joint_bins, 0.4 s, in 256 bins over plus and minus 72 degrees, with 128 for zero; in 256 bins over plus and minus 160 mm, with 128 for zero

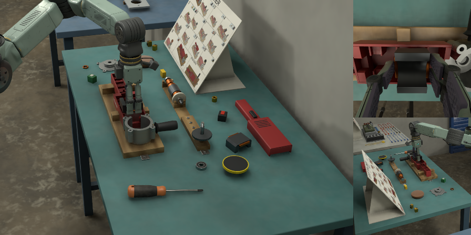R joints -47 110 80 112 67 91 -72, 649 -98 83, 0 0 -100, 9 -100 0, 57. Torso joints 617. Base. Camera 455 -1515 974, 19 81 -55, 98 -21 3

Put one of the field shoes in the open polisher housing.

128 127 130 129 129 127 128 93 128 128 128 128
